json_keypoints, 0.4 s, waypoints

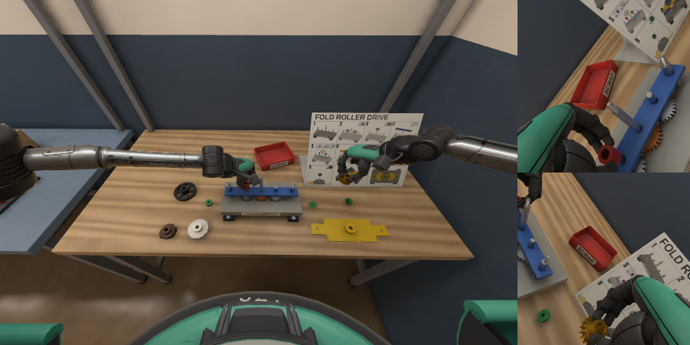R 445 -280 192, -1 0 -100, 88 47 -1, 15, tips 16 31 124, 24 61 125, 6 62 125, -10 43 56, -22 42 51. L 463 46 124, 1 1 -100, -88 48 -1, 15, tips 15 -31 124, 24 -62 125, 6 -61 125, -10 -43 56, -22 -42 51. Base. Head 0 47. Camera 90 0 604, 66 0 -75, 0 -100 0
{"right": {"points": [445.7, -279.9, 311.8, 429.0, -288.6, 191.9, 460.3, -271.9, 191.6], "thumb": [15.6, 30.6, 124.2], "index": [24.3, 60.5, 125.3], "middle": [5.7, 61.5, 125.1], "ring": [-9.8, 43.1, 56.0], "little": [-21.6, 41.6, 50.8]}, "left": {"points": [461.9, 44.7, 244.2, 447.8, 54.4, 124.1, 478.9, 37.5, 124.3], "thumb": [14.7, -31.2, 124.2], "index": [23.8, -62.0, 125.1], "middle": [5.6, -61.2, 125.2], "ring": [-10.1, -43.4, 55.7], "little": [-22.0, -42.3, 50.9]}, "base": [0.0, 0.0, 0.000], "head": [0.001, 0.821]}

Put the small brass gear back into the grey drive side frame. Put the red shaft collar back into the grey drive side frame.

{"right": {"points": [445.7, -279.8, 312.1, 435.5, -285.0, 192.2, 453.7, -275.4, 192.0], "thumb": [17.3, 47.0, 119.1], "index": [22.4, 51.2, 122.2], "middle": [5.9, 54.6, 122.2], "ring": [-9.9, 42.9, 55.8], "little": [-21.3, 41.5, 50.7]}, "left": {"points": [461.8, 44.7, 240.2, 454.1, 50.9, 120.2, 472.5, 40.9, 120.3], "thumb": [15.8, -48.0, 119.1], "index": [22.2, -52.7, 122.2], "middle": [5.8, -53.6, 122.2], "ring": [-10.2, -43.6, 55.5], "little": [-21.6, -42.3, 50.9]}, "base": [0.0, 0.1, 0.000], "head": [0.001, 0.819]}
